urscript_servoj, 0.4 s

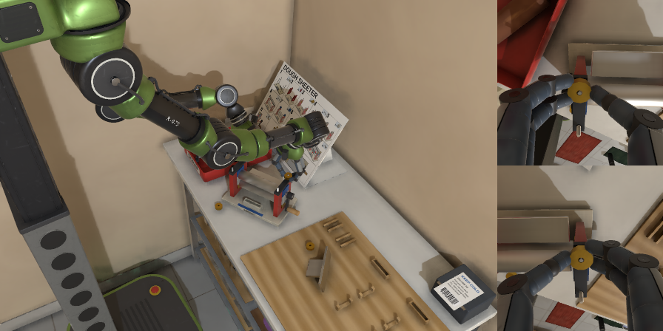R joints -1 31 49 34 -99 61, 606 -152 149, 0 -1 -100, 49 -87 1, 16, tips 0 -17 144, 12 14 145, -12 17 146. L joints -20 11 79 31 -66 124, 531 5 149, -1 2 -100, 36 -93 -2, 16, tips 0 18 144, 12 -15 145, -12 -14 145. Torso joints 830. Base. Camera -94 -996 1223, 39 61 -69, 84 -55 0
servoj([-0.0188, 0.5461, 0.8499, 0.5973, -1.7362, 1.0705]) # right
rq_move(223) # right
set_thumb([0.000, -0.017, 0.144]) # right
set_index([0.012, 0.014, 0.145]) # right
set_middle([-0.012, 0.017, 0.146]) # right
servoj([-0.3464, 0.1908, 1.3854, 0.5475, -1.1493, 2.1627]) # left
rq_move(223) # left
set_thumb([0.000, 0.018, 0.144]) # left
set_index([0.012, -0.015, 0.145]) # left
set_middle([-0.012, -0.014, 0.145]) # left
set_torso([0.830])
set_base([0.000, 0.000, 0.0000])

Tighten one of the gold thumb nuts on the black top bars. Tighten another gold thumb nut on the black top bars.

servoj([-0.0174, 0.3047, 1.2251, 0.6264, -1.1983, 1.9830]) # right
rq_move(253) # right
set_thumb([0.000, 0.004, 0.135]) # right
set_index([0.012, 0.000, 0.140]) # right
set_middle([-0.012, -0.001, 0.139]) # right
servoj([-0.3178, 0.3965, 1.0918, 0.6510, -1.7400, 1.2271]) # left
rq_move(253) # left
set_thumb([0.000, -0.006, 0.132]) # left
set_index([0.012, 0.004, 0.137]) # left
set_middle([-0.012, 0.003, 0.137]) # left
